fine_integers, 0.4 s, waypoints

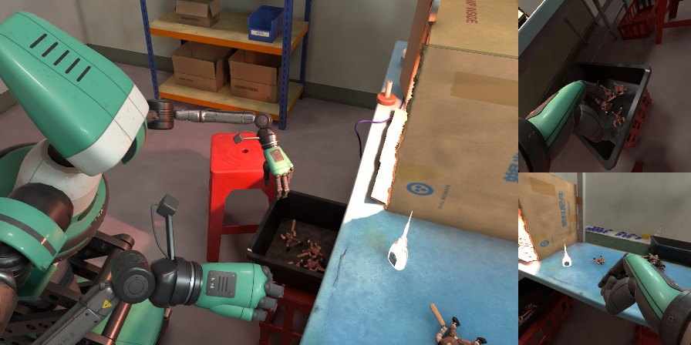R 600 -212 917, 35 51 -79, 94 -14 32, 0, tips 21 44 80, 18 47 124, 6 43 75, -10 40 66, -22 38 59. L 538 418 570, -3 -2 -100, -64 77 0, 58, tips 15 -10 124, 23 -83 125, 7 -83 125, -10 -41 66, -21 -39 59. Camera 650 -642 1493, -12 77 -63, 99 16 1
59973,-21238,91687,-20599,-19610,-9637,0,2074,4415,8016,1761,4749,12446,613,4344,7471,-1013,4032,6589,-2204,3833,5929,53760,41815,56981,10596,-29175,166,5815,1525,-1003,12449,2349,-8344,12482,678,-8292,12529,-961,-4067,6639,-2118,-3865,5949

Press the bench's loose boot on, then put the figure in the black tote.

done
